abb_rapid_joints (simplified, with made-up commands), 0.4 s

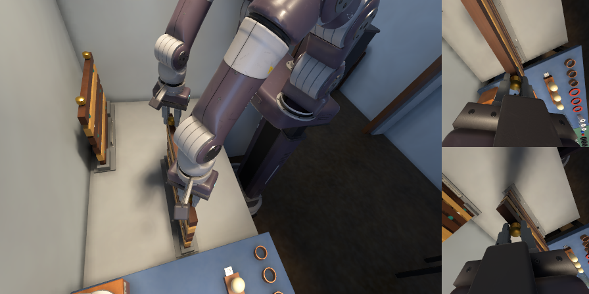R joints -37 35 25 82 0 38 153, 413 80 1046, 0 0 -100, -90 43 0, 24. L joints 24 25 33 91 0 32 -153, 415 350 1046, 0 -1 -100, -79 62 0, 24. Torso joints 860. Base. Camera 495 554 1522, -33 -55 -76, -93 31 19
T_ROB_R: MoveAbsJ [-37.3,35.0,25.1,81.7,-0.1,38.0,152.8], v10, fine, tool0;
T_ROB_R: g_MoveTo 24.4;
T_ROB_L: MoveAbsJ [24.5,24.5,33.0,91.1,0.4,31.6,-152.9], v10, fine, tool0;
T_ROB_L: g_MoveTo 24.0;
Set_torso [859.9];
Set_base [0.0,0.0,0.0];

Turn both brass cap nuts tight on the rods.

T_ROB_R: MoveAbsJ [-37.4,35.0,25.2,81.8,-0.1,37.4,153.2], v10, fine, tool0;
T_ROB_R: g_MoveTo 50.3;
T_ROB_L: MoveAbsJ [24.2,24.4,33.1,91.2,-0.4,31.3,-152.5], v10, fine, tool0;
T_ROB_L: g_MoveTo 50.0;
Set_base [0.0,0.2,0.0];
